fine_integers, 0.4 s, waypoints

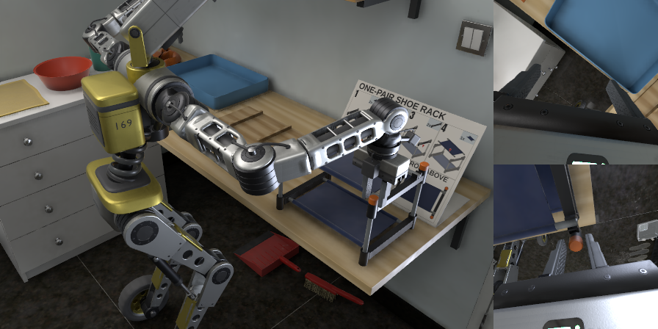R 338 -590 210, 0 0 -100, 17 -99 0, 33. L 343 593 262, 18 23 -96, 55 -83 -10, 110. Base. Camera -346 -1169 859, 43 72 -55, 85 -52 -1
33804,-59050,20963,31273,2643,14,3271,34346,59272,26170,-28285,-8275,-3649,11000,0,0,0

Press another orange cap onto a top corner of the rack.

34091,-58661,22723,31286,2628,20,3416,34370,59259,26214,-28283,-8274,-3652,11000,-1,0,-1
